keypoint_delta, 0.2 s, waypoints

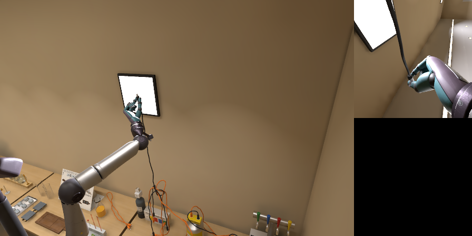R -239 407 1082, 34 -77 54, -84 0 54, 2, tips 14 35 125, 16 59 126, 7 45 63, -10 44 55, -22 42 50. Base. Camera 2353, -3 44 90, 100 8 0

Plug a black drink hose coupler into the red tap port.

R500492499496499502503500498t505532486i506468484
